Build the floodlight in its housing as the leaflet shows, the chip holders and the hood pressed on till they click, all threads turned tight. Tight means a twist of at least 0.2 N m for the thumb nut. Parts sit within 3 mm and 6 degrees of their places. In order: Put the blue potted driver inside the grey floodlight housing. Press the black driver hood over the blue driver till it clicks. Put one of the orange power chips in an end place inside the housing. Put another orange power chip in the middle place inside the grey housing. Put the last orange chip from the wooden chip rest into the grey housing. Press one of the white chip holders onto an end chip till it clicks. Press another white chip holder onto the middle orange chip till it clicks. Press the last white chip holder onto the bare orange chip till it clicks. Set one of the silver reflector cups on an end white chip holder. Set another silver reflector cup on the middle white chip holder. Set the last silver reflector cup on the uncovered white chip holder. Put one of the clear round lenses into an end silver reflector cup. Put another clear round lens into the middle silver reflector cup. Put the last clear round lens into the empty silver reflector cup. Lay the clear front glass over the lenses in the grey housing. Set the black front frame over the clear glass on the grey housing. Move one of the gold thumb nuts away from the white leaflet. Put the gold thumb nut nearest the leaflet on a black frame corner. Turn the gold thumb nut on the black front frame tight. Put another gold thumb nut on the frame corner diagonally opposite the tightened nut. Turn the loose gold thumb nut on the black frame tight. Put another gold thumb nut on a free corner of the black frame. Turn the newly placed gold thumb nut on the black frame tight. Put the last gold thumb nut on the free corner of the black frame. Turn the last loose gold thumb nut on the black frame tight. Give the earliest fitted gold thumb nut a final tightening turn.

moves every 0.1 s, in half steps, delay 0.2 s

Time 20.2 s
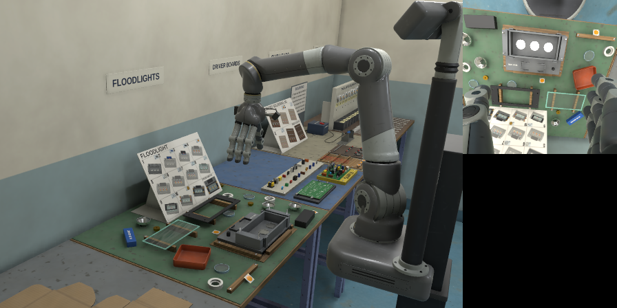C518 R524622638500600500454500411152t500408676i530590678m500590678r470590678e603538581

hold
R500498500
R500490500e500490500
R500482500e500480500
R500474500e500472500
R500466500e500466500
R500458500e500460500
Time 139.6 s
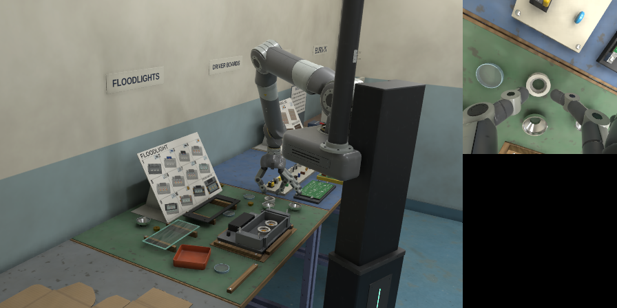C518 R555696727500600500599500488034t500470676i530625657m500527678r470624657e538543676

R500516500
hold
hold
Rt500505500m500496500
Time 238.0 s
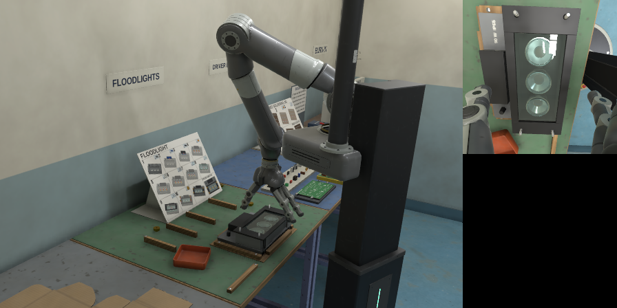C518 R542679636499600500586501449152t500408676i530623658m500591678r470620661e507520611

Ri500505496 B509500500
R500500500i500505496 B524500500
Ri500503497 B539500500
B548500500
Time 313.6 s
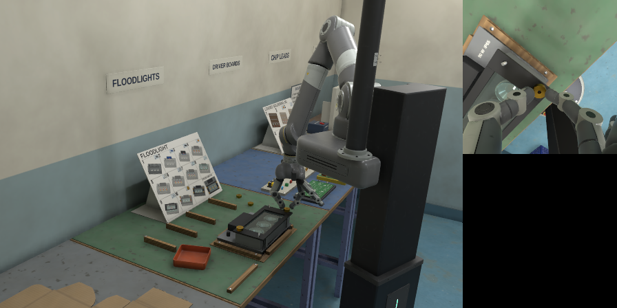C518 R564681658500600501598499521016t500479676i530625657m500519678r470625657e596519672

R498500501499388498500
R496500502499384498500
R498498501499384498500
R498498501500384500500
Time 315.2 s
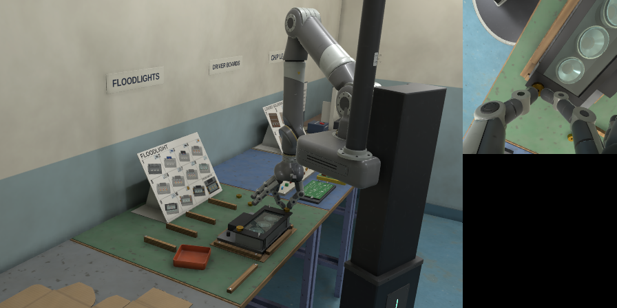C518 R563680658500600500400500498002t500485676i530624657m500511679r470625657e565512659

R501502502500618500500t500519491i500492506r500492506
R502502499500620500500i500492506r500492506
R502502499500620500500i500492505r500492505e537506519
R501502497501618502500i500492505r500492505
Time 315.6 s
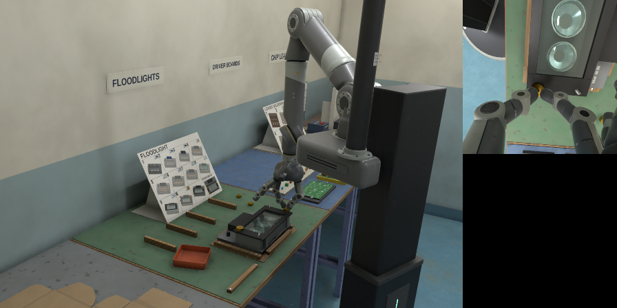C518 R564680659500600500416500555002t500485676i530615664m500511679r470616664e567512661

R499502498501618502500i500492505r500492505
R499502498499620503500i500492505r500492505
R499502498501620502500i500492504r500492505
R497504497500618500500i500491504r500493504
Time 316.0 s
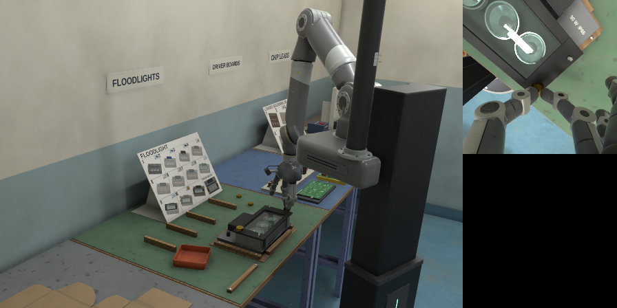C518 R564680659501600501491499600002t500485676i530606670m500511679r470606670e576513665

R497504497499616503500e563520524
R495502498501614502500e572524525
R496502500501610502500
R496504500499606503500
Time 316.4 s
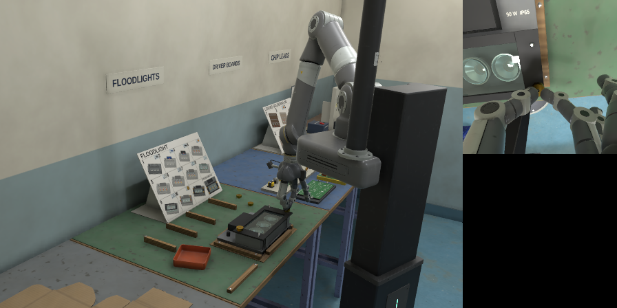C518 R565680658501600501571499570002t500486676i530596675m500511679r470598675e588516669

R494504501501606502500e550522515
R494504501501604502500
R495504502501602502500e542524512
R495504502501602502500
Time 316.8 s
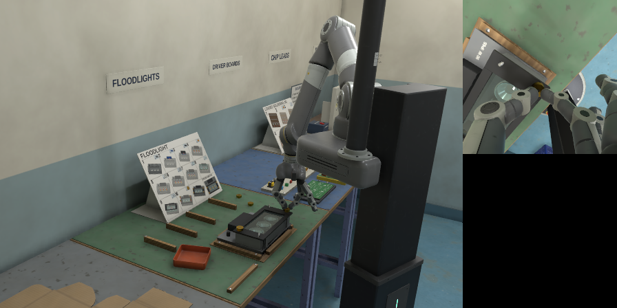C518 R565680658501600501600499496002t500486676i530595675m500511679r470597676e600520673

R495504502501600502500e539522509
R495504504501600502500
R497504503502600504500e538522507
R497504503502600504500t500516492i500502500m500474486r500502499e547528507
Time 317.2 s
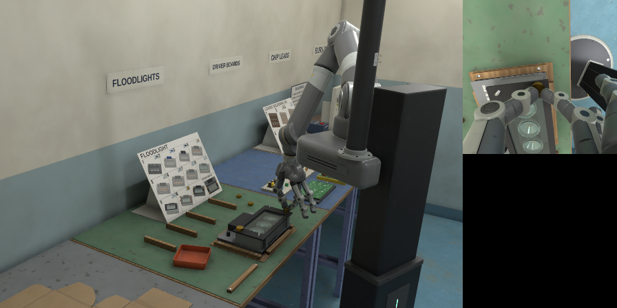C518 R565680657501600500570499429002t500486676i530595675m500511679r470597676e607524675

R497504503501600502500t500507496i500514493m500487493r500513492e550534508
R497504503501590502500t500497499i500518490m500502498r500517490e562546507
R498502505503554501500t500494500i500521487m500508500r500522485e550538504
R500502504t500493500i500518487m500508500
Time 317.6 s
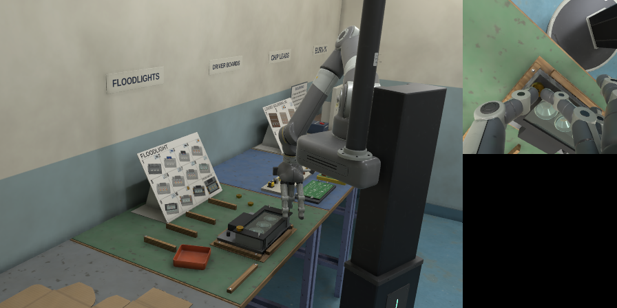C518 R564680657501600500502500400002t500485676i530599674m500511678r470600674e615529676

R500502500500504500500t500493501i500513490m500507501r500512490
R499500498t500497500m500503500
hold
R502500499500490500500m500499500e491492500
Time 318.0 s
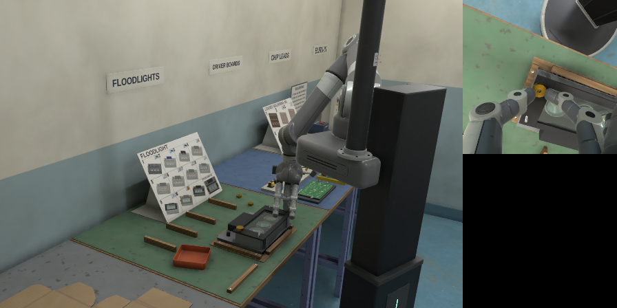C518 R564681658500600500478501402015t500480675i530622660m500518678r470621660e621534677

R502500499500454500500e443460495
R500500500500418500500e424448492
R498498501500404500500
R503498501500404500500
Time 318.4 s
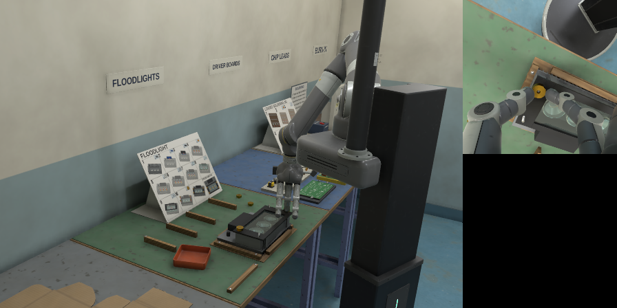C518 R564681657500600500493500400017t500479675i530625657m500519678r470625657e616530676

R505500502499402498500e472482495
R501500502499400498500
R500500500500400500500
R500500500500398500500e463482490
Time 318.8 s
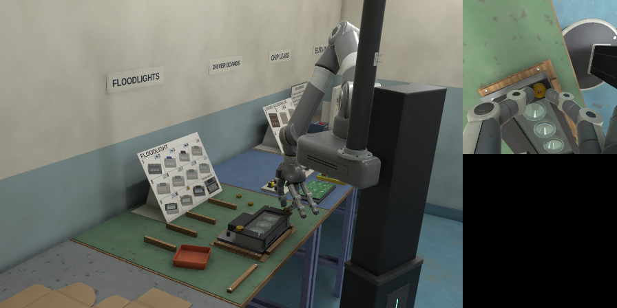C518 R564681658500600501563500422016t500479675i530625657m500518678r470625657e606524675

R501500502499398498500
R499500503499398498500e456482489
R499500503500396500500
R501500502500392500500
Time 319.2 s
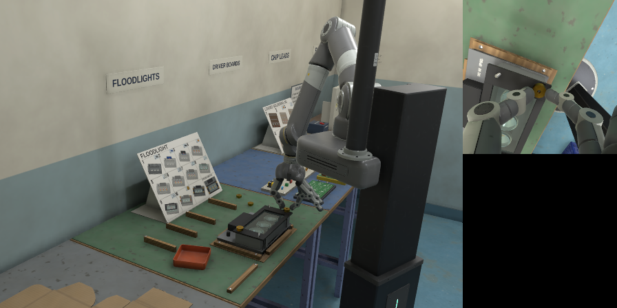C518 R565681658500600501599500489016t500479675i530625657m500518678r470625657e597520672

R501498502499388498500
R498500501499384498500e433482477
R496500502499384498500
R498500501499384498500
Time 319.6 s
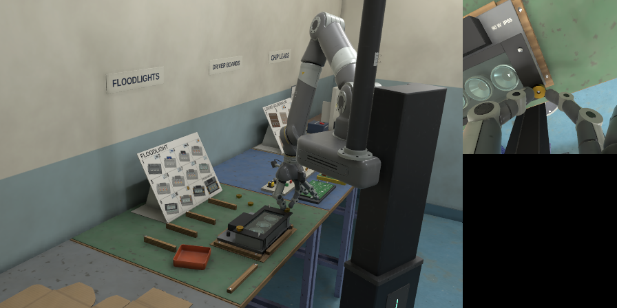C518 R565681658500600501575500566016t500479675i530625657m500518678r470625657e586516669

R498500501500384500500
R497500499500384500500
R500500500499384498500
R500500500499384498500t500504500m500495500
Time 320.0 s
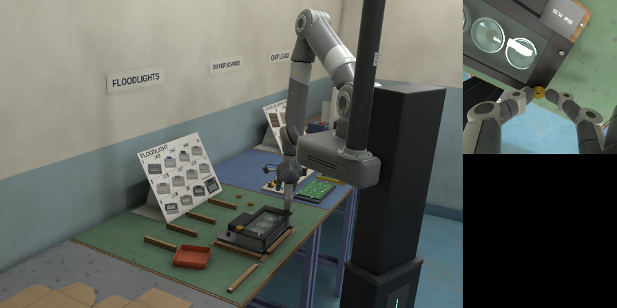C518 R564681659500600500495500600016t500479675i530625657m500518678r470625657e574514664

R497500499500384500500
R497500499500386500500m500495500
R499500498500384500500t500504501m500495500
R499500498500410500500t500504501m500495500
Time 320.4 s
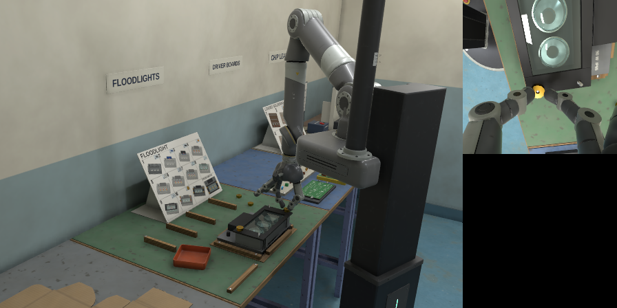C518 R563681658500600500419500558011t500481675i530625657m500516678r470625657e567513661

R500500500502460499500m500495500
R500502500500492500500t500505500m500494500
Rt500506500m500499500
R500504500500530500500
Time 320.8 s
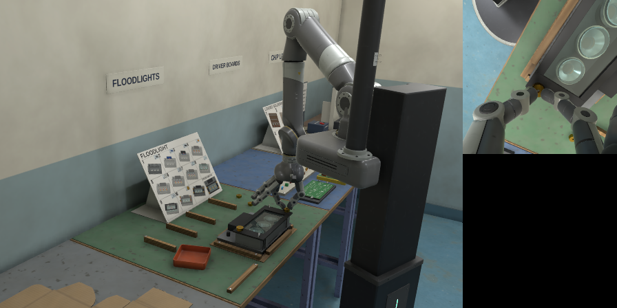C518 R563680658500600500400500499003t500485676i530625657m500511679r470625657e563512658

R501504502500578500500t500507497i500498501m500488495r500498502
R499504503500610500500t500513493i500495504m500477489r500493506e522506514
R499504503500620500500t500519490i500492507m500468483
R501504502501622502500i500492506m500469483r500492506
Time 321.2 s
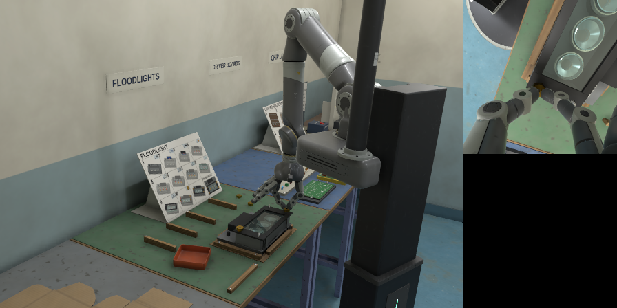C518 R564680658500600500403500524002t500487677i530624657m500512679r470625657e564512659

R502504499501622502500i500492506r500492506
R502504499500620500500i500492506r500492506
R499504498500620500500i500492505r500492505e543510522
R499504498501622502500i500492505r500492505
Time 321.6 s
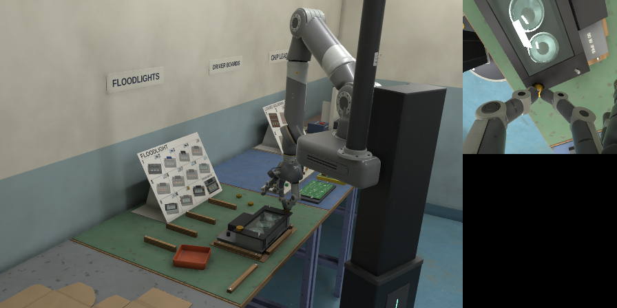C518 R564680659500600500458500591001t500486677i530615665m500511679r470616664e570513662

R499504498501622502500i500492505r500492505
R499504498501622502500i500492505r500492505
R497504497500620500500i500492505r500492505
R497504497499618503500r500493504
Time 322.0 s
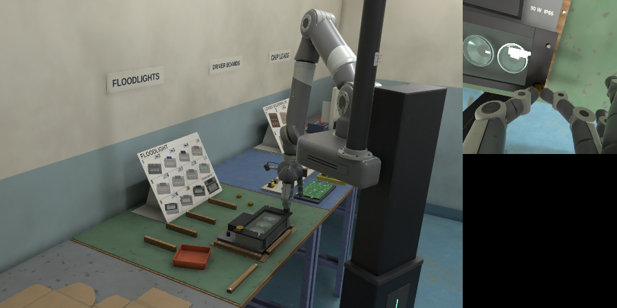C518 R565680659500600501545499589001t500486677i530606670m500511679r470606670e580514667

R497504499501614502500
R496504500501610502500e559526520
R496504500499608503500
R496504500499606503500e552526514
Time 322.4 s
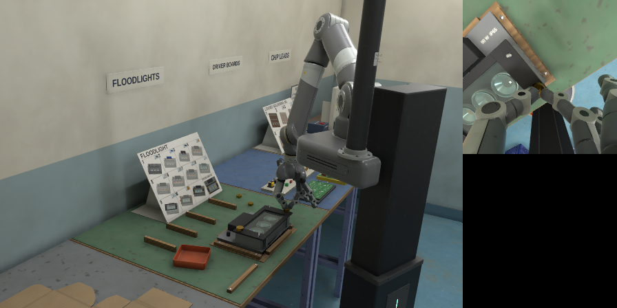C518 R565680658501600501597499524001t500486676i530599675m500511679r470598675e593518671

R494504501501606502500
R494504501501606502500e542526512
R495504502501604502500
R495504502501602502500e539526509
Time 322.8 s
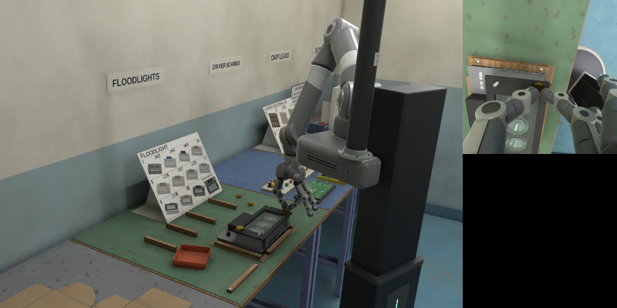C518 R565681657501600501585499448001t500486676i530598675m500511679r470598675e603522674

R495504502501602502500t500518491i500501499m500471484r500500499
R495504504501602502500t500510494i500510494m500483490r500510494e543528507
R497504503501596502500t500499498i500520487m500499497r500517490e572550509
R497504503501564502500t500493499m500507499r500521487e567548507
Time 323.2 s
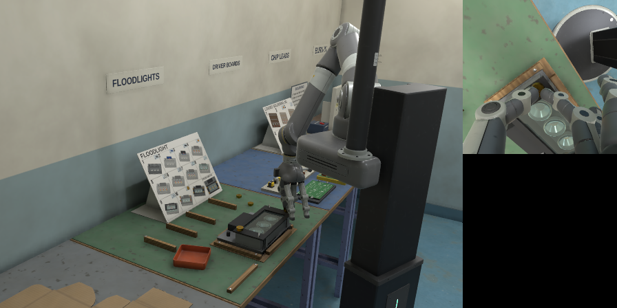C518 R564681657501600500525500403001t500486676i530598675m500511679r470597676e609526675

R499502503501526502500t500492500i500515489m500508500r500518487
Rt500492501i500511491m500508500r500513490
Rt500496501m500506501
Rt500499500m500501500
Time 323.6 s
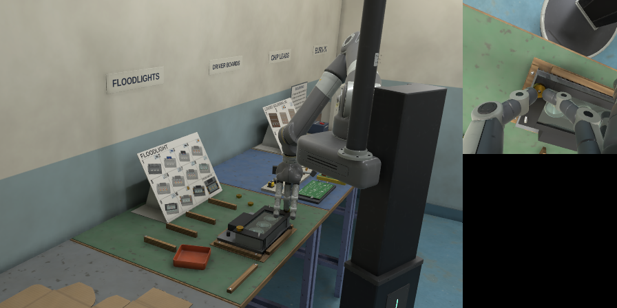C518 R564681658501600500480500402010t500482675i530617663m500515677r470617663e619533676

hold
R500502500500482500500m500498500e476484500
R500502500500444500500e430454494
R500500500500414500500
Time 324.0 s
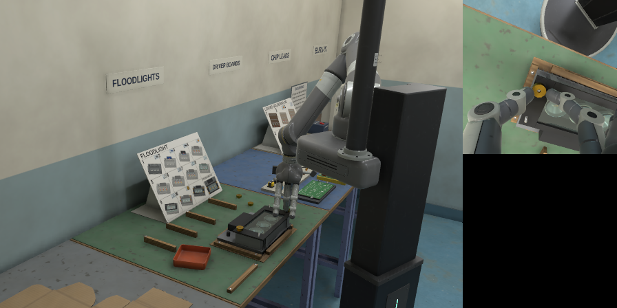C518 R564681658501600500479500402018t500479676i530625657m500520678r470625657e620533677

R500498500500404500500
R504498500500402500500
R503498503500400500500
R500500500499400498500e464482492
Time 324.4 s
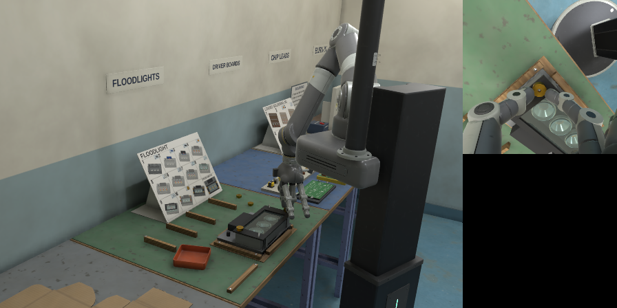C518 R564681657500600500535500406016t500479675i530625657m500519678r470625657e608525675

R500500500499400498500
R503500501500398500500
R502500504500398500500
R499500503499394498500e448482486
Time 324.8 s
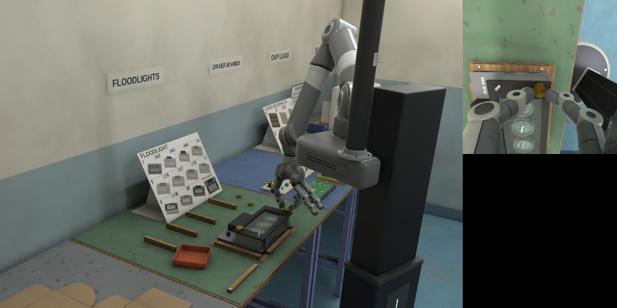C518 R564681658500600500590500457016t500479675i530625657m500518678r470625657e599521673

R498500501499390498500
R498500501500388500500
R499500503500386500500
R499500503499384498500
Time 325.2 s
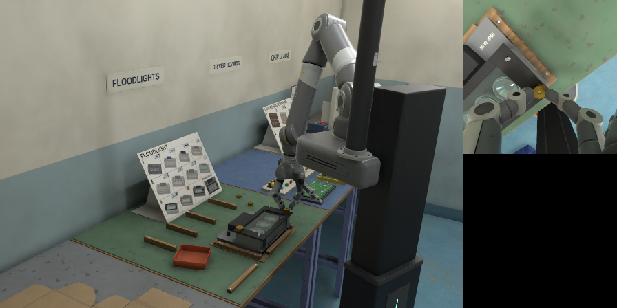C518 R564681658500600501593499536016t500479675i530625657m500518678r470625657e588517670

R498498501499384498500
R497500499499384498500
R498500501500384500500
R498500501500384500500
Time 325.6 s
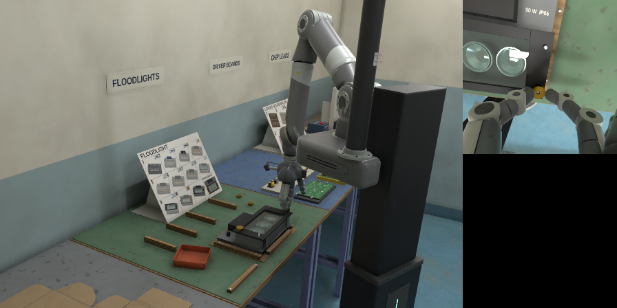C518 R564681659500600500531500595016t500479675i530625657m500518678r470625657e575514665

R499500498499384498500t500502500m500497500
R499500498499384498500t500504500m500495500
R497500499500384500500
R499500498500386500500t500504500m500495500
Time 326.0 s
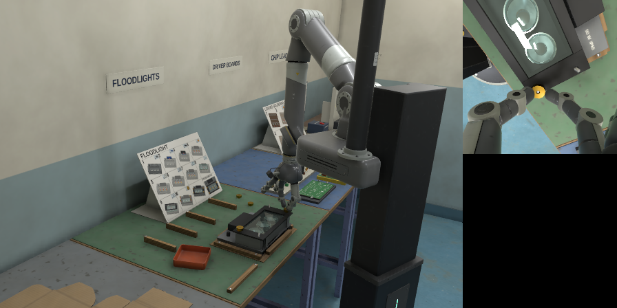C518 R564681658500600500445500583016t500479675i530625657m500518678r470625657e567513661

R500500500500390500500t500504500m500495500
R498502501500430500500t500504500m500495500
R500502500500476500500t500504500m500495500
R500502500m500495500
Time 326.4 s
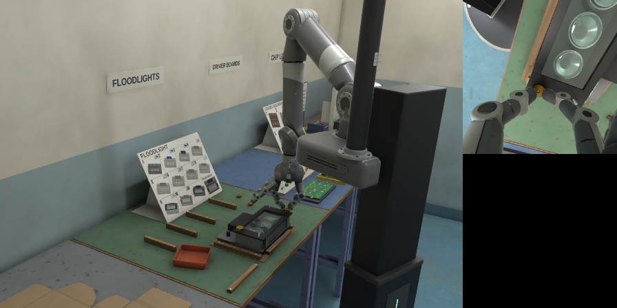C518 R563681658500600500401500510006t500483675i530625657m500513678r470625657e563513659

R500502500500508500500t500504500
R500504500500548500500t500502500m500495498
R503504501500594500500t500509496i500496503m500484492r500497503
R503504501500616500500t500516492i500493506m500474486r500493506
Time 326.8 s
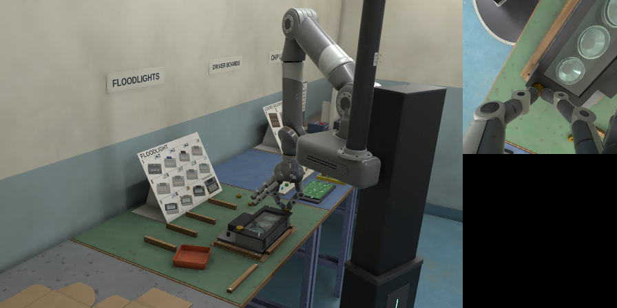C518 R563681658500600500400500500002t500485676i530625657m500511679r470625657e562513658

R503504501500622500500t500518491i500493506m500471484r500492506e527504516
R502504499500622500500i500492506r500492506
R502504499501622502500i500492506r500492506
R501504497501622502500i500492506r500492505
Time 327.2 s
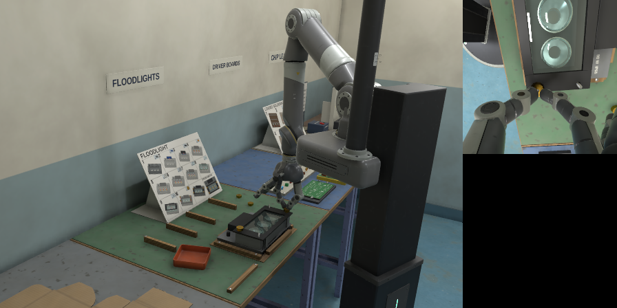C518 R564681659500600500428500570001t500486676i530620661m500510678r470619662e566513660

R499504498500620500500i500492505r500492505
R499504498500620500500i500492505r500492505
R497504497501622502500i500492505r500492505
R497504497501622502500i500492505r500492505e570516530
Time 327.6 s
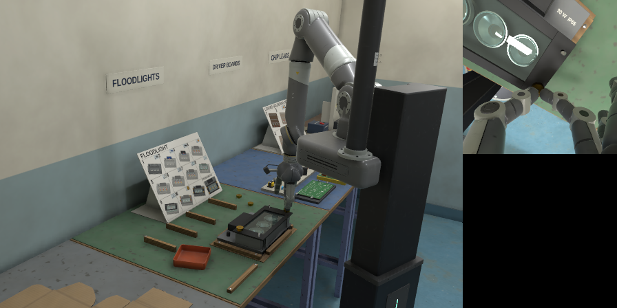C518 R565681659501600500510499600001t500486676i530611668m500510678r470609668e572513663

R497504499499620503500i500492504r500492504
R495504498499618503500i500495503r500493503
R495504498501616502500
R494504501501612502500i500497501r500496502e563526522
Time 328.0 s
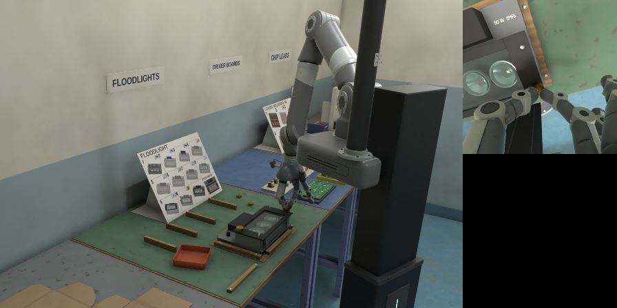C518 R565681658501600501584499554001t500486676i530601674m500510678r470601674e585516668

R494504501499608503500i500499500
R495504502499608503500e553526516
R495504502501606502500i500498501
R495504502501604502500e547526512
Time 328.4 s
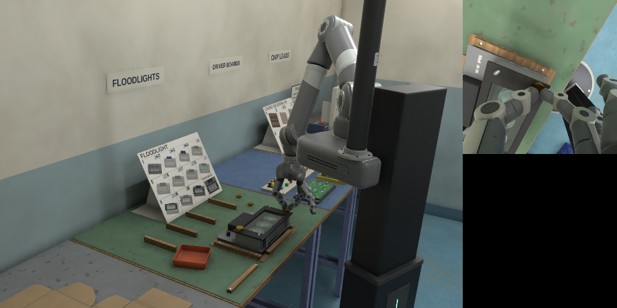C518 R565681657501600500597499475001t500486676i530597676m500510678r470595676e597520672

R495504504501604502500
R495504504501602502500e539524509
R495504504503602501500t500514493i500505497m500477487r500506497
R496504506503602501500t500504497i500516491m500492495r500517491e536524508
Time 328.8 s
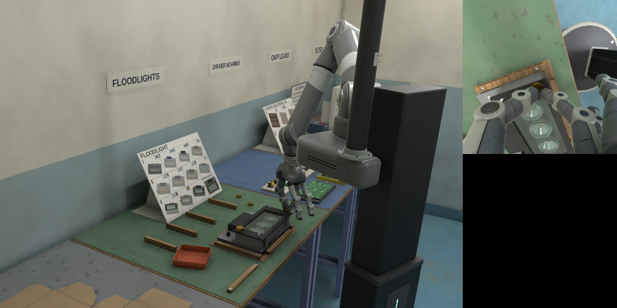C518 R565681657501600500551499414001t500486676i530595676m500510678r470594677e605524675

R498504505501582502500t500495500i500522486m500506499r500524485
R500504504501542502500t500493500i500517490m500508500r500521486
Rt500491501i500515489m500509501r500515488
R500502500500504500500t500491501i500511492m500508501r500510492
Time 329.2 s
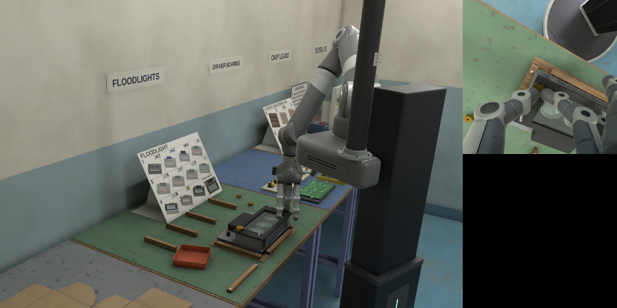C518 R564681657501600500485500401002t500486675i530608670m500511677r470608669e612528676

R500500500t500495501
Rt500499500m500501500r500503498
Rt500501500m500498500
R500500500500482500500t500502500m500498500
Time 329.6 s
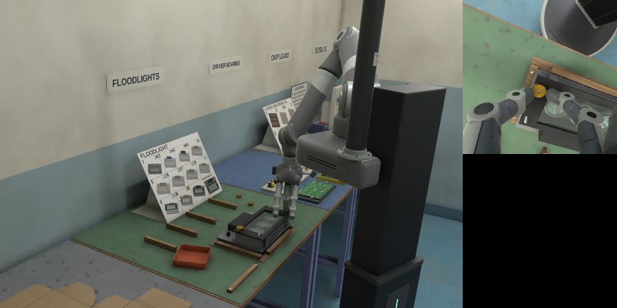C518 R564682658500600500479500402019t500478676i530624658m500520678r470624657e612528676

R502500499500442500500e486492498
R502500499500410500500i500502498
R502500499500400500500e473484494
R502500499500400500500e473484494
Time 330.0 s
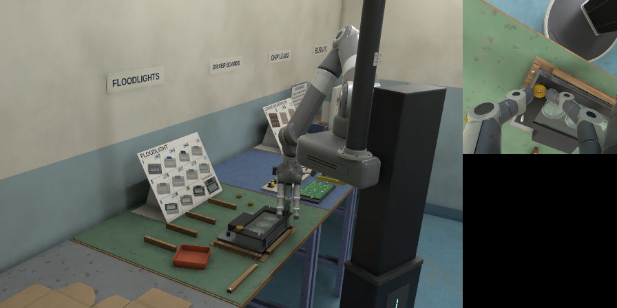C518 R564681658500600500499500400017t500479676i530623658m500519678r470625657e611527676

R501498502500400500500e469482494
R501500502499400498500e464482494
R501500502499398498500
R501500502500396500500
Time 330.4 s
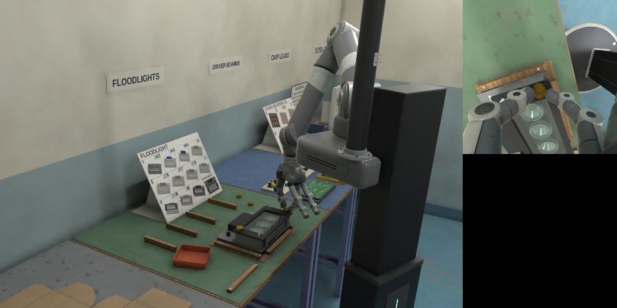C518 R564681658500600501569500427016t500479676i530623659m500519678r470625657e605523674

R500500500500394500500e456482489
R501500502500394500500
R499500503499390498500e444480483
R499500503499388498500
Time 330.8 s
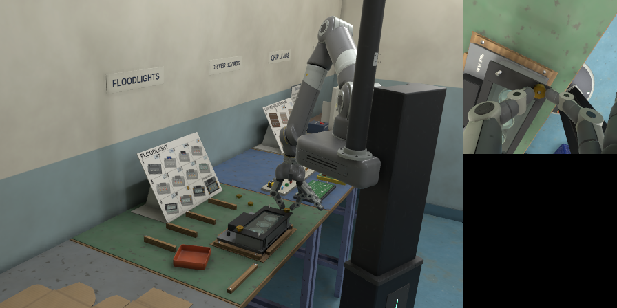C518 R565681658500600501600500498016t500479676i530623659m500519678r470625657e595519672

R498500501500386500500i500502498m500495500
R498500501500386500500
R498502501499386498500m500495500
R498502501499386498500t500502500m500497499
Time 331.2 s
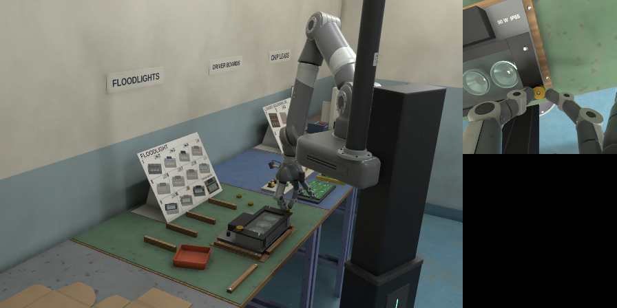C518 R564682658500600500566500575016t500479676i530623659m500518678r470625657e583516668

R498502501499400498500t500505498i500501499m500493497r500498502
R500502500500444500500t500506498i500500499r500497502
Ri500499500r500497503
R502502499500500500500m500494498r500498502
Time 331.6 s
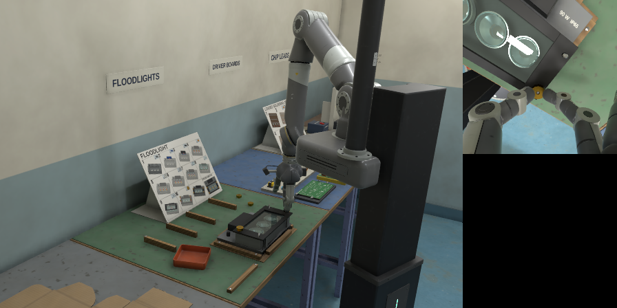C518 R564682659500600500488500599011t500480676i530622660m500514678r470625657e571514663

R500502500500514500500t500505499i500502498m500493498r500496504
R500504500502554499500i500503497m500493498r500497502
R502504499500590500500t500505499m500492497
R504504498500604500500i500503497m500491496r500499500e548510524
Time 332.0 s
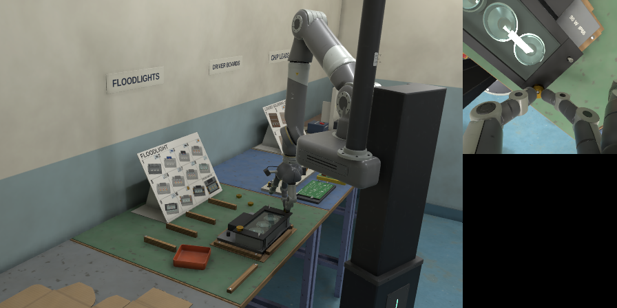C518 R564681659500600500484500599005t500483674i530616664m500512677r470621660e571514663

R501504497500604500500t500504499m500491496r500496503
R501504497500604500500t500505498i500504497m500489495
R501504497501606502500m500488495r500496503
R500504496501606502500t500506498m500487494r500497502
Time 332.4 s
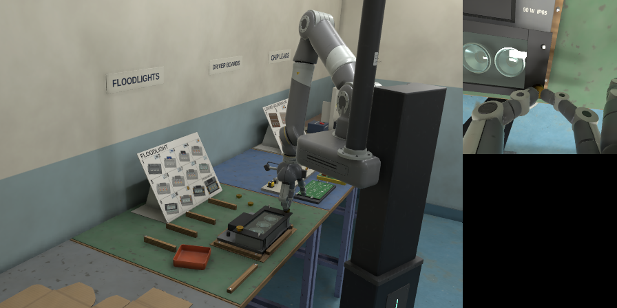C518 R564681659501600500551499586002t500486674i530614666m500511677r470618662e579515667

R498504496500606500500t500506497i500502498m500486493
R498504496498604501500t500507497m500485493r500498501e556524519
R497504497501604502500t500508496m500483492r500498501
R498504495501606502500
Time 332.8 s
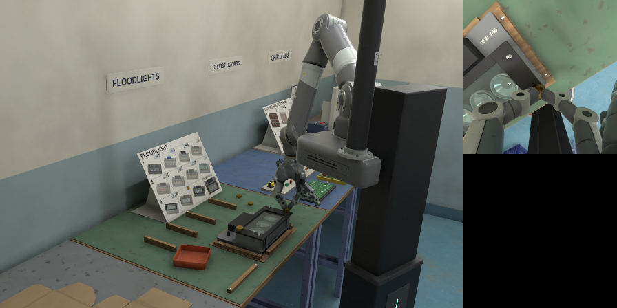C518 R565681658501600501597499525002t500486674i530618663m500511677r470613666e591518671

R495504494499594503500t500509496i500503498m500480491r500498501e545526513
R491504491498556501500t500510495m500479490r500499501e528518509
Rt500511495i500503498m500478489r500498502e509512505
Rm500477489
